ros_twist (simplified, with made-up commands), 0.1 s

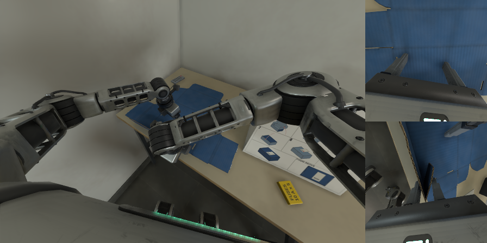R 332 57 857, 41 -16 -90, 84 -30 44, 27. L 502 146 817, 20 -13 -97, -57 -82 0, 89. Base. Head 12 52. Camera 112 15 1294, 61 13 -78, 20 -98 0

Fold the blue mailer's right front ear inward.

right_twist: {linear: {x: -0.012, y: 0.052, z: -0.015}, angular: {x: 0.04, y: 0.02, z: -0.03}}
right_gripper: {position: 0.015}
left_twist: {linear: {x: 0.000, y: 0.000, z: 0.000}, angular: {x: 0.00, y: 0.00, z: 0.00}}
left_gripper: {position: 0.089}
cmd_vel: {linear: {x: 0.000, y: 0.000}, angular: {z: 0.00}}
head: {pan: 0.00, tilt: 0.00}
